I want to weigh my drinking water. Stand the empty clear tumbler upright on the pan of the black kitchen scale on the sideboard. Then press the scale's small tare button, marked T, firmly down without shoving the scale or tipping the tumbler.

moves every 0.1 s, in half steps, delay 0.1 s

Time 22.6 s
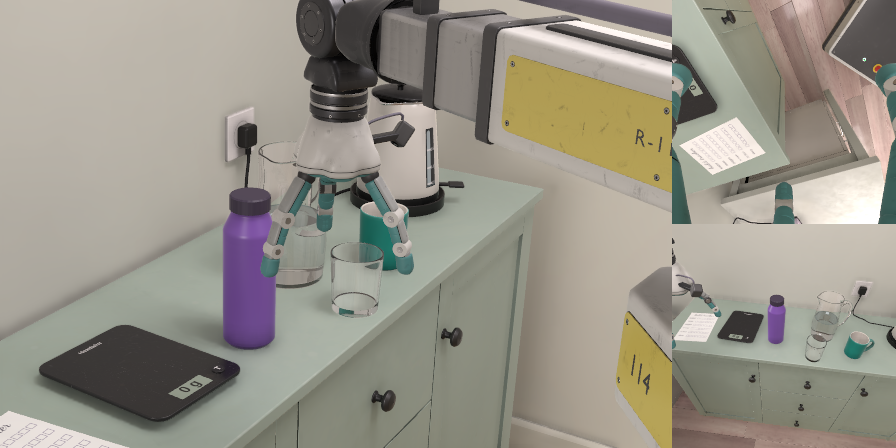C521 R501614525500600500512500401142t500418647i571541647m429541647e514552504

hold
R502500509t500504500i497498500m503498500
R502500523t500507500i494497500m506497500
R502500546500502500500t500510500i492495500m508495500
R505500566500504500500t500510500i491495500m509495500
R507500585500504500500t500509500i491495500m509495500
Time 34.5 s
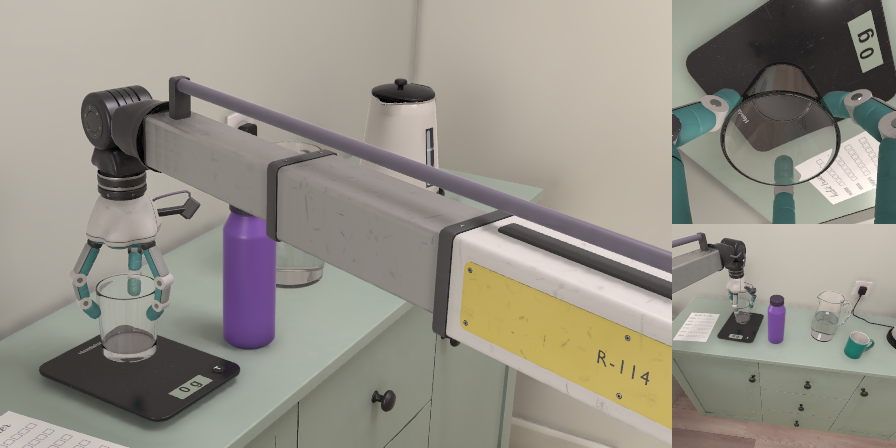C521 R436655572500600500497500400070t500455646i536521646m463521646e452593552

R500530500e501532502
R500520500e501522502
Re500508500
hold
hold
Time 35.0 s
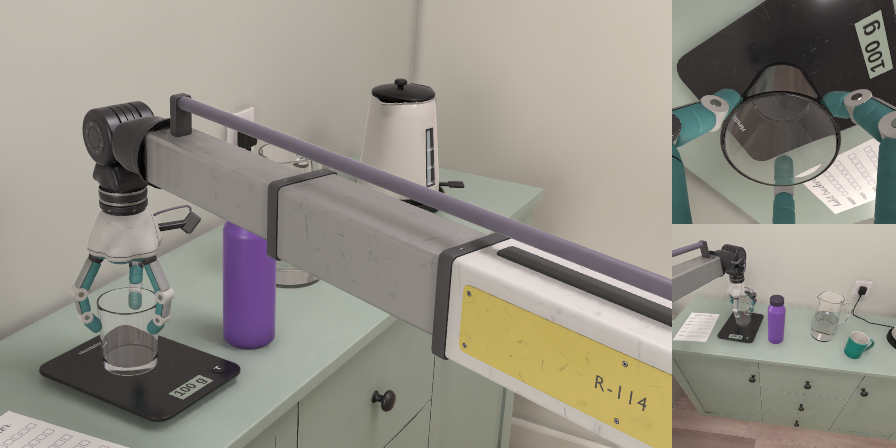C521 R436659572500600500497500400070t500455646i536521646m463521646e452598552

hold
R500498500
hold
hold
hold
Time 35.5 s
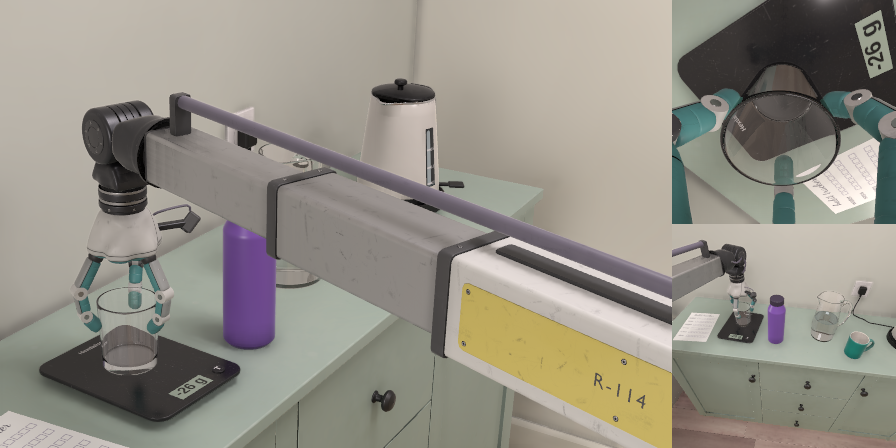C521 R436659572500600500497500400070t500455646i536521646m463521646e452598552

R500502500t500515497i482488495m519488495
Rt500505499i494496499m507496499
Rt500499500i500500501m500500501
Ri500501500m499500500
Ri500501500
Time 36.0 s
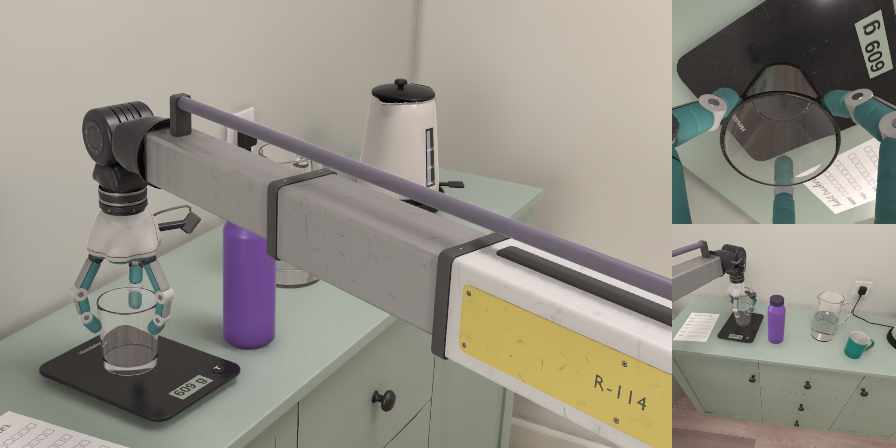C521 R436659572500600500497500400073t500453646i537521647m462522647e452598552

Rt500499500i501500500m500500499
Rt500497500i502501500m498501500
Rt500493500i508504500m493504500
Rt500491500i510506500m490506500
Ri509505500
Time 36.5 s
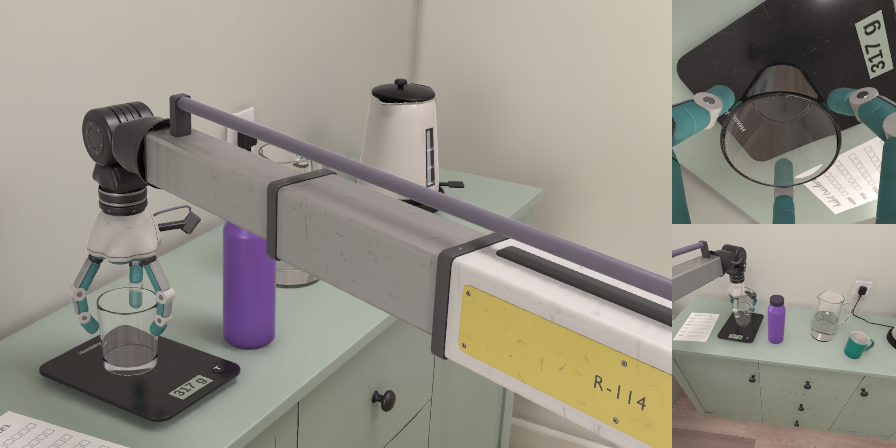C521 R436660572500600500497500400084t500448647i542524647m458524647e452598553

Rt500497500
hold
hold
hold
hold
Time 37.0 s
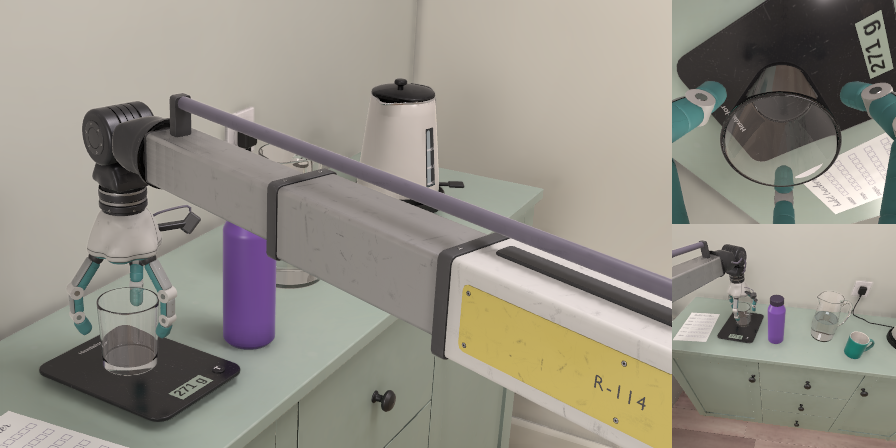C521 R436660572500600500497500400097t500443647i548528647m451528646e452598553

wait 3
R500494500
R500482500e500482500
R500464500e500466500
R500450500e500456500
R500444500e500452500
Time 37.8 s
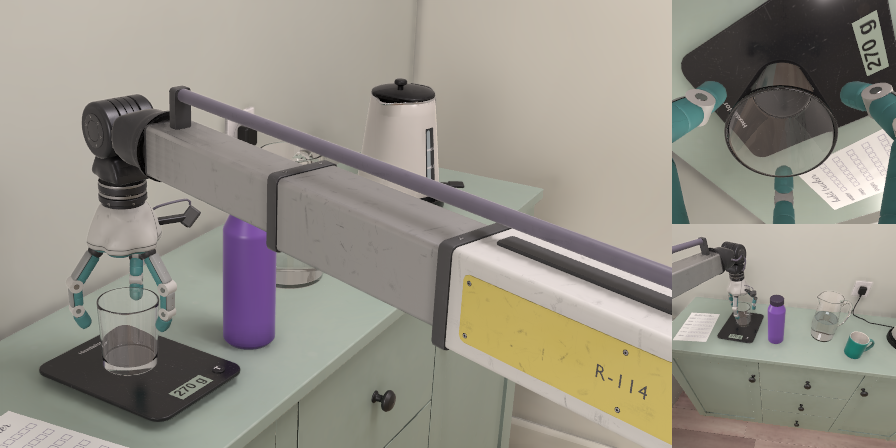C521 R436656572500600500497500400097t500443647i548528647m451528646e452595553

R500450500e500452500
R500460500e500460500
hold
hold
hold
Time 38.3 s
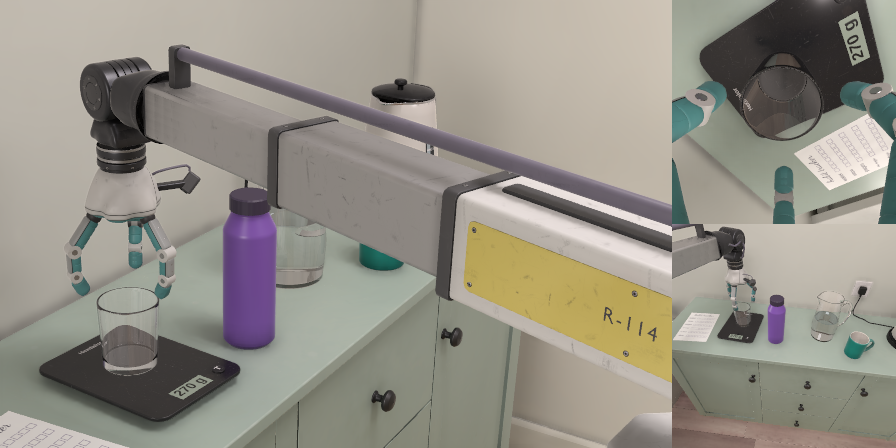C521 R436646572500600500497500400097t500443647i548528647m451528646e452584553

hold
hold
R512500499t500505500i497498500m504498500
R528500497t500508500i494496500m507496500
R548498497500498500500t500511500i491495500m509495500
R562500496t500501500i499500500m501499500
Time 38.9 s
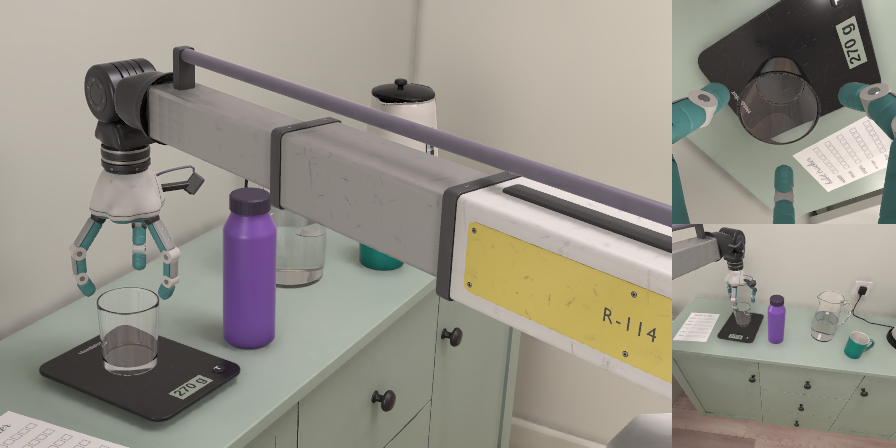C521 R438646572500600500497500400090t500447647i546526647m454526646e454584552

R579500495500496500500t500505499i492495499m508495499
R589500495500496500500t500501500i499499500m501499500
R582498496500496500500t500505500i496498500m504498500
R568498497500496500500t500504500i494497500m506497500
R548500497t500512498i484491497m516491497
